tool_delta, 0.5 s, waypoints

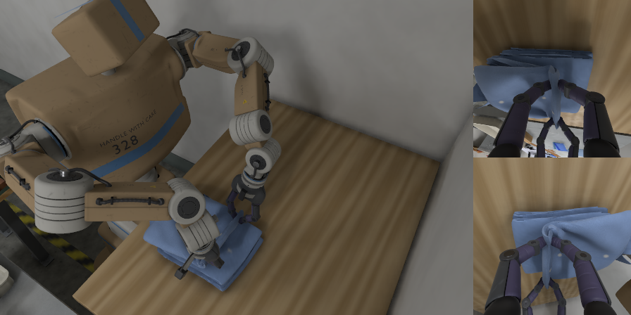R -96 852 441, -4 96 26, -82 -18 54, 3, tips 0 -16 145, 0 4 147. L -14 851 555, -27 96 -8, 80 18 -57, 1, tips 0 15 144, 0 -3 146. Base. Camera 1744, -1 74 67, 100 2 0

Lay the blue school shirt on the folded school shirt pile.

R499479500500500500497t500524489i500465475 L502520499500501501499t500478489i500534475
